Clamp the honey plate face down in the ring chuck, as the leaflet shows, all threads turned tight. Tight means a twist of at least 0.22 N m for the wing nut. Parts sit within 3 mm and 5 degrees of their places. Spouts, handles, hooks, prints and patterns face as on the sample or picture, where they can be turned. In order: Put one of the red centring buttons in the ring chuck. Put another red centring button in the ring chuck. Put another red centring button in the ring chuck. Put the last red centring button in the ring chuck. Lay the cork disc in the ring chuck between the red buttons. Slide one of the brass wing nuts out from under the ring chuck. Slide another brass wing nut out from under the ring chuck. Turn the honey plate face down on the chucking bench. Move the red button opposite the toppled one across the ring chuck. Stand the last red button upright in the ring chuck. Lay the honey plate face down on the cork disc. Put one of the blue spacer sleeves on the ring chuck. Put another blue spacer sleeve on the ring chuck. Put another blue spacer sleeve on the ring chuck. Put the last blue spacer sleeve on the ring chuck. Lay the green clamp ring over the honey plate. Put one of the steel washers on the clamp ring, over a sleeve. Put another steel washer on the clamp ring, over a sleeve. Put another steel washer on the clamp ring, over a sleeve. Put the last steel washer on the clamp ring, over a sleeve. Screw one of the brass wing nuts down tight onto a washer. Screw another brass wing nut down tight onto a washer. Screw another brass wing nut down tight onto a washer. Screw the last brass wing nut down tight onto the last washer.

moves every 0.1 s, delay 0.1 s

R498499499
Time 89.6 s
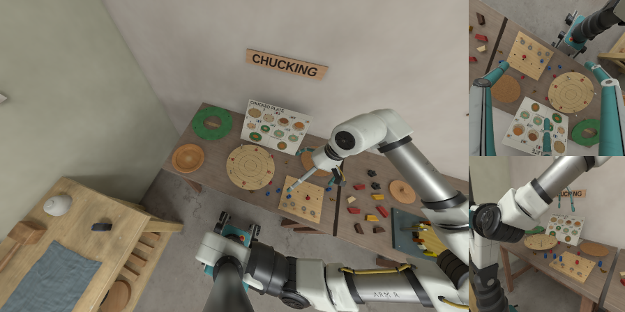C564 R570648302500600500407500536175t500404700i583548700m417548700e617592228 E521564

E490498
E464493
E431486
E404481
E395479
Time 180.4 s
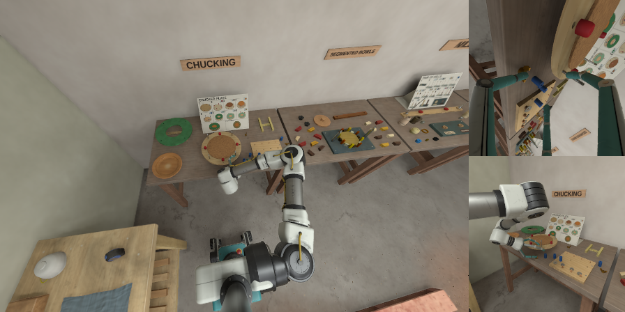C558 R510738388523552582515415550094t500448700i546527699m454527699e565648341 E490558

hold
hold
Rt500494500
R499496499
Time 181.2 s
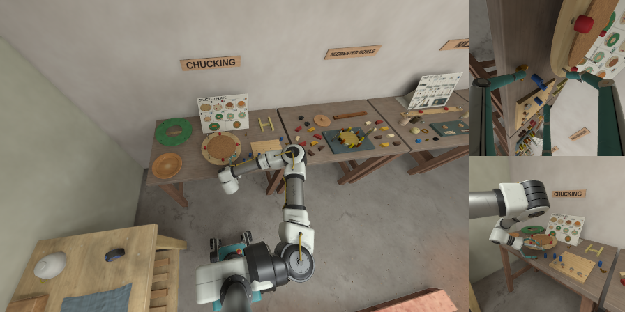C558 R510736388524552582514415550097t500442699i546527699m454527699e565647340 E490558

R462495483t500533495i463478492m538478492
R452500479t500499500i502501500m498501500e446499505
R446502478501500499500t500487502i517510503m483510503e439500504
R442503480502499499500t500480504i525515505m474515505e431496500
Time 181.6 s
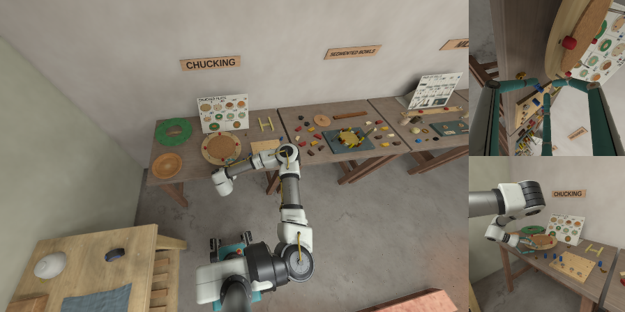C558 R500734384523552582514415550032t500472696i517510695m484509695e556647341 E490558

R441504484503497499500t500492501e433499496
R440505489505496499500i504502500e435503493
R440506494506495499500
R441506498507494498500
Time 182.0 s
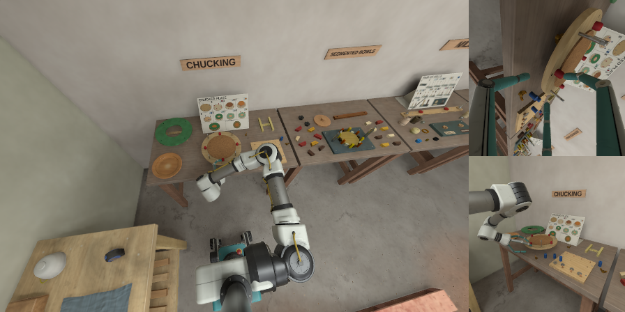C558 R483735379522549584512413548084t500451700i542524700m458524700e534646341 E490558

R444506502507493498500
R452505503507493498500
R462504503506494499500
R474502502
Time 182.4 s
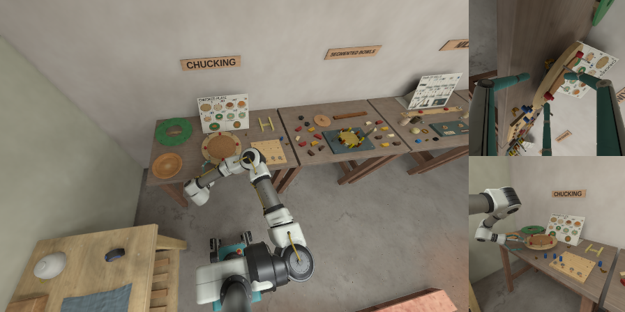C558 R465737379518542589507409542085t500451700i542524700m458524700e519650337 E490558

hold
R493500499501499500500
hold
hold
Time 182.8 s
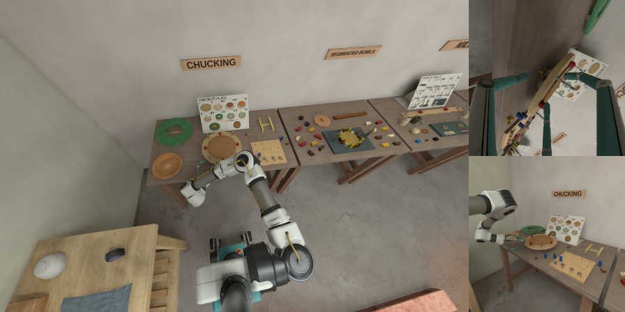C558 R459737380515539591506408539085t500451700i542524700m458524700e514652336 E490558

hold
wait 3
R501498508
R503497518
R505497530
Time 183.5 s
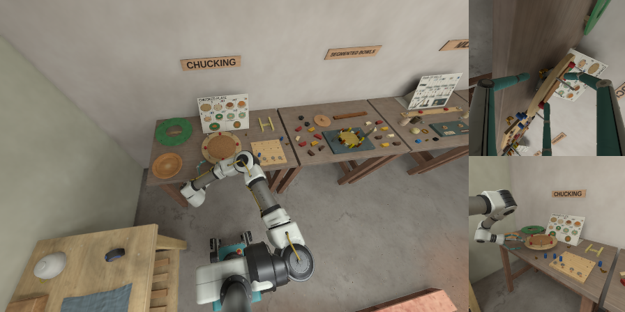C558 R459737381515539591506408539085t500451700i542524700m458524700e514652336 E490558

R507497536
R507497540
R507496540500499501500
R507496541
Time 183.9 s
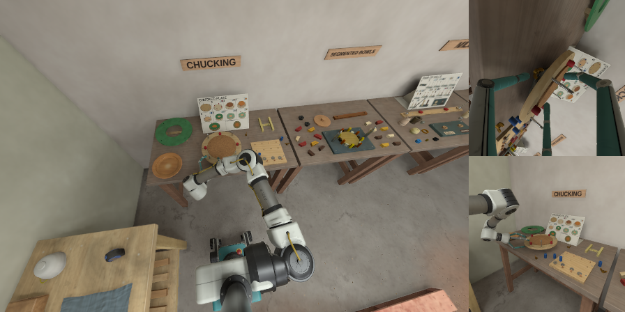C558 R460737391515539591506408539085t500451700i542524700m458524700e517651337 E490558

R507496539
R506498533
R504500525
R502504514
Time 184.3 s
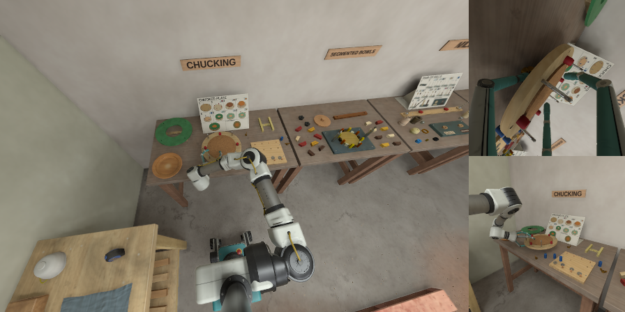C558 R463736404515539591506408539085t500451700i542524700m458524700e521650338 E490558

R500506506
R500506501
hold
hold
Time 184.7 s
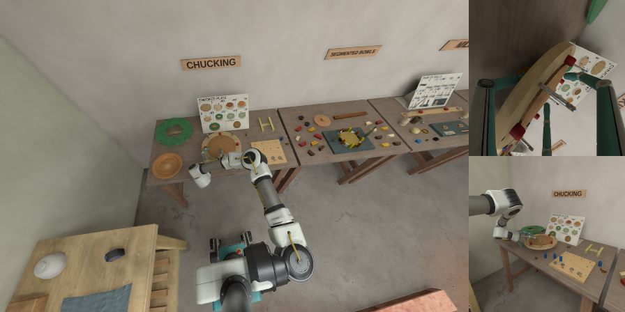C558 R463738408514539591506408539085t500451700i542524700m458524700e522651338 E490558

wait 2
Rt500498500
R496499495
R491499488t500497500
R484499480
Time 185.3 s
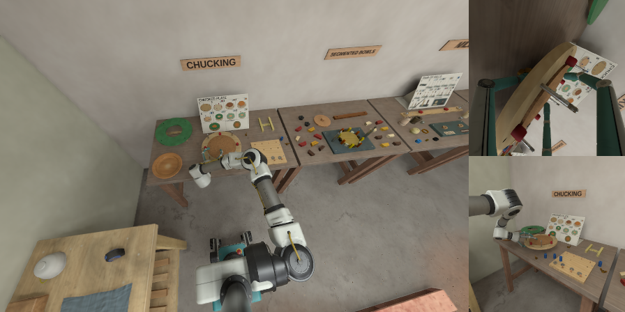C558 R463738407514539591506408539084t500453699i542524700m458524700e522651338 E490558

R479499473t500496500
R477500470
R476500469e480507493
R476500468t500495500e481509493
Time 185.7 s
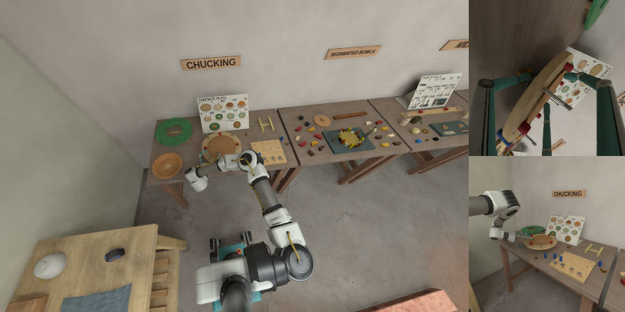C558 R458738401514539591506408539084t500453699i542524700m458524700e517652337 E490558

R475500468
R476500468
R475500468t500494501
R477500470
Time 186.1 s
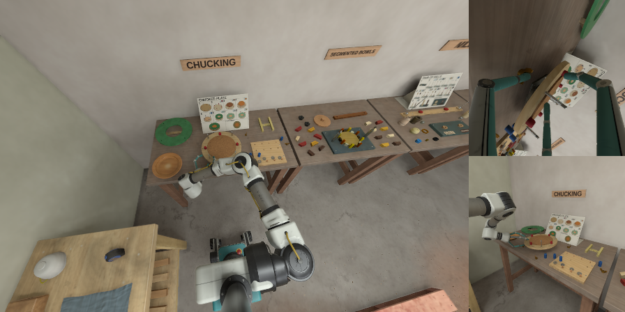C558 R451738391514539591506408539084t500453699i542524700m458524700e510654335 E490558

R479500473
R484501479t500493500
R490501486
Rt500492500
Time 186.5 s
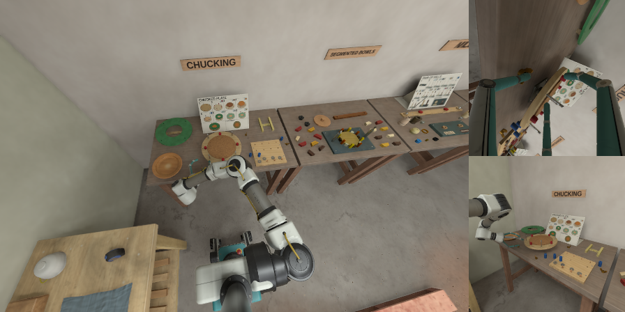C558 R445738383514539591506408539083t500453700i542524700m458524700e504656332 E490558

hold
Rt500491500
R499500499
Rt500490500
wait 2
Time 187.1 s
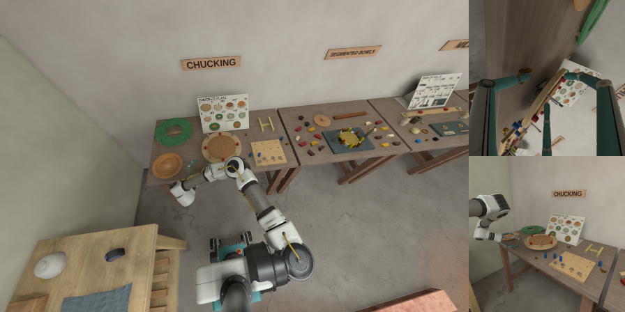C558 R443738382514539591506408539084t500453700i542524700m458524700e503656331 E490558

Rt500490500
Rt500490499
hold
Rt500490500
Rt500490500
hold
Rt500490500
hold
Rt500489501
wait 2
R500493500
R500485500t500497500i498499500m502499500
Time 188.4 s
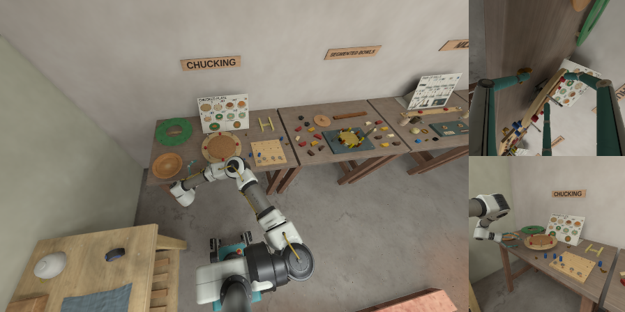C558 R443738382514539591506408539085t500451700i542524700m458524700e503656332 E490558

R500473500t500508500i493496500m507496500
R500465500t500511500i490494500m510494500
R500465500t500511500i490494500m510494500
R499470499t500510500i490494500m510494500
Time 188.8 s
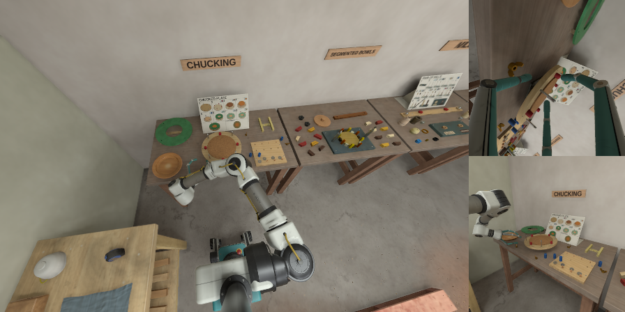C558 R443730381514539591506408539069t500457700i534520700m465520700e505651332 E490558

R500480499t500512500i496497500m505497500
R500489499t500506500i496498500m504498500
hold
Rt500506498i490495498m510495498
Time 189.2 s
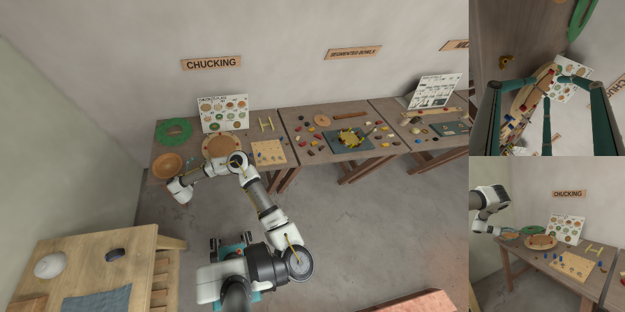C558 R443725381514539591506408539052t500468700i528516700m472516700e506646332 E490558

Rt500503500i499499500m501499500
hold
hold
Rt500499500i502501500m498501500 B506501505
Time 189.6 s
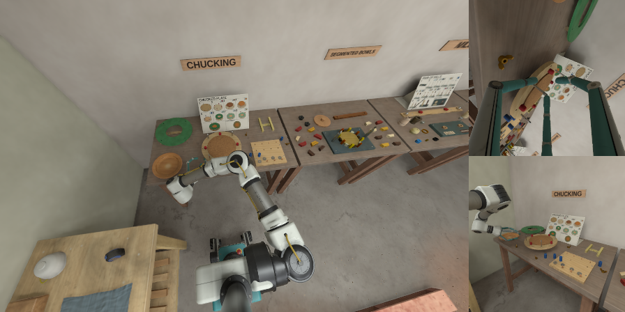C558 R443724381514539591506408539046t500470700i525514699m475514700e506646332 E490558

B516503515
B528506527
B538509537
B548511546
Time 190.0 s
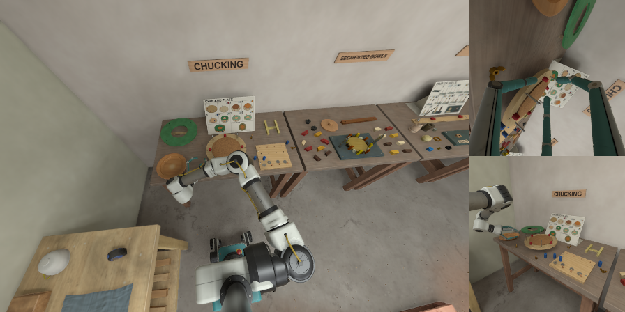C558 R442724382514539591506408539048t500470700i526515699m474515699e506646330 E490558

B555513554
B561515560
B565517564
B568517565
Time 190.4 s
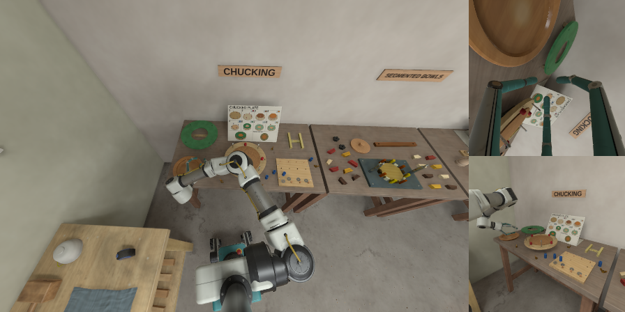C558 R442724381514539591506408539048t500470700i526515699m474515699e507646328 E490558

B567517565
B565516563
B560514559
B554512553
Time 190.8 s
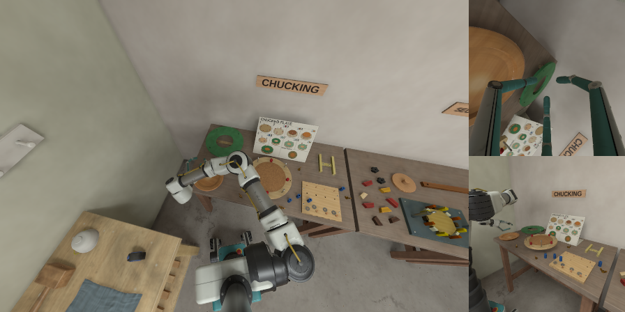C558 R443724381514539591506408539048t500470700i526515699m474515699e508646328 E490558

B545511545
B536509535
B525506524
B514502514
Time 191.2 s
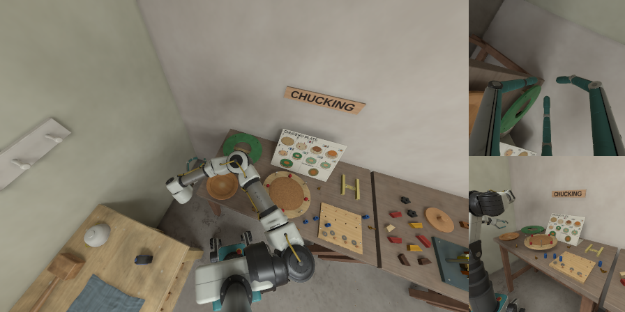C558 R444725381514539591506408539048t500470700i526515699m474515699e508646330 E490558

hold
hold
hold
hold
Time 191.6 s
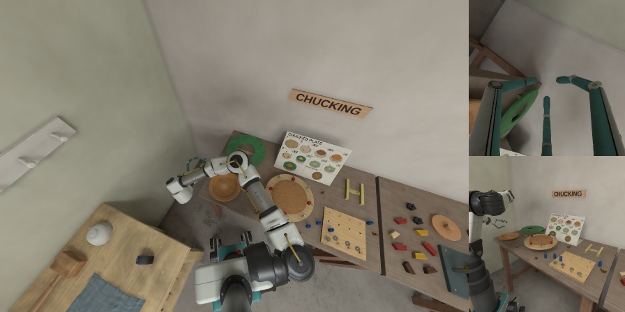C558 R444724381514539591506408539048t500470700i526515699m474515699e506646332 E490558

hold
hold
hold
R500495496499506502500
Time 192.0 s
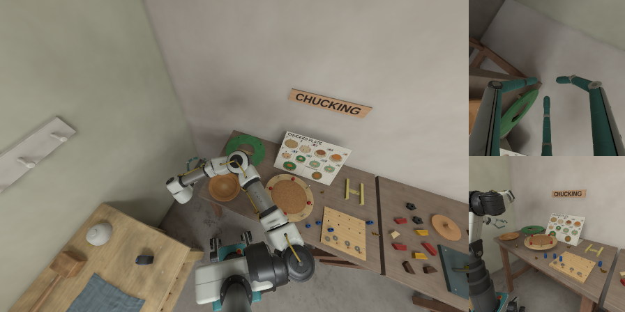C558 R443724381514539591506408539048t500470700i526515699m474515699e506646332 E490558

R501492494497513505500
R502494490495523510500
R503499487493531513500
R504505485492536515500
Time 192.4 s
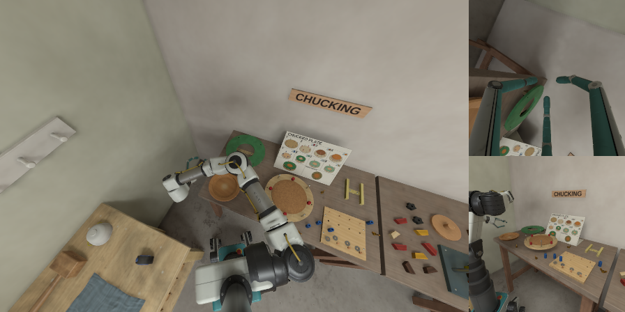C558 R445723380525543587518410540048t500470700i526515699m474515699e504647331 E490558

R505507485491538515500
R506508485491538516500
R507508486491538516500
R508508486491538516500
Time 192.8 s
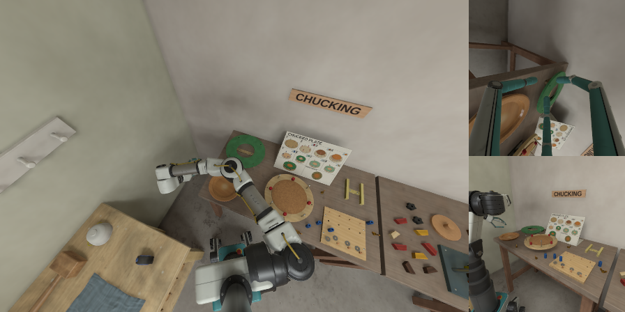C558 R448726374548557566548420534048t500470700i526515699m474515699e498654328 E490558

R509508487491539516500e489511493
R509508488491539516500
R510508488491538516500
R510508488491538516500e504505503
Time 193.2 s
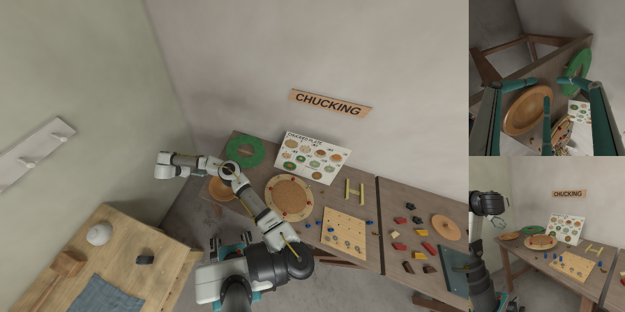C558 R452730368559572537572433516048t500469700i526515699m474515699e495659326 E490558

R512508488491538516500e511505508
R513508488491539516500e518503511
R513507488491538515500e525504514
R513507489492534514500e529504516
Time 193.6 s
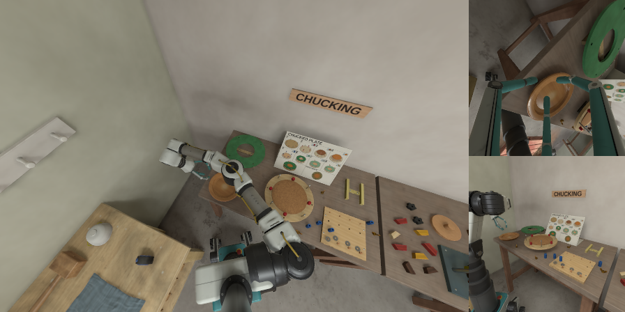C558 R455734362554584505584447488048t500469700i526515699m474515699e499660328 E490558

R511506490493529512500
R507503493496519508500
hold
hold
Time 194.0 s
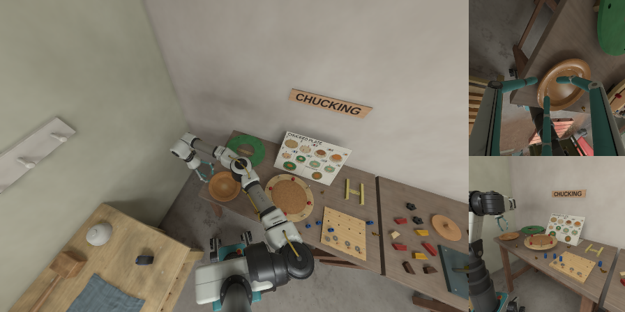C558 R457736358541590485583456467048t500469700i526515699m474515699e508661333 E490558

hold
hold
hold
R499499498500500500500
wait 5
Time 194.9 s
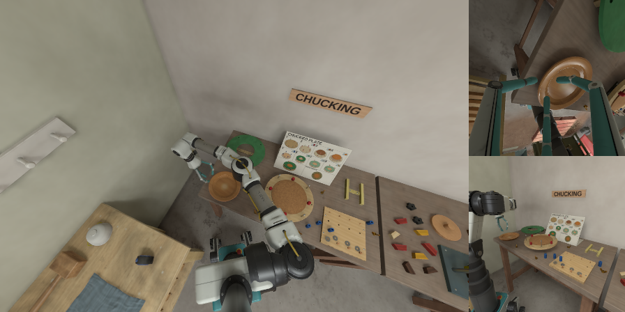C558 R457736358541590483583456465048t500469700i526515699m474515699e509662333 E490558

R500499499
R501500499
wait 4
R504506496
R509513495e509502504
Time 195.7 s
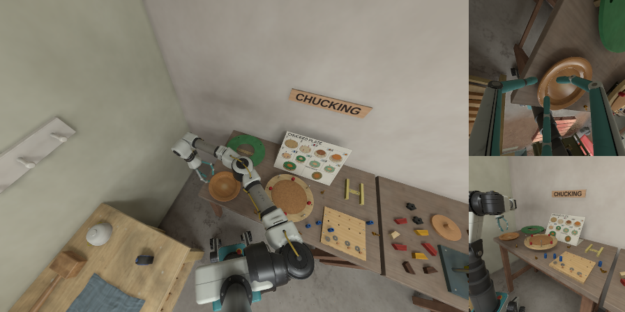C558 R457737358541590483583456465048t500469700i526515699m474515699e509662333 E490558

R513520493e514505505
R515521493e514506506
R513519493
R512515493499500500500
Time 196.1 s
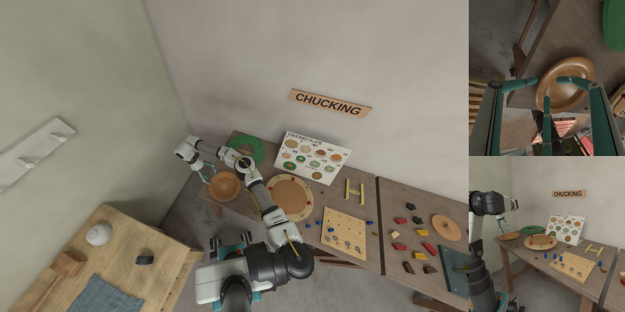C558 R461742357541590484583456465048t500469700i526515699m474515699e513663335 E490558

R511513494
R509510495t500503500i498499500m502499500
R505508497t500509500i493496500m507496500
R501505498t500512500i490494500m510494500
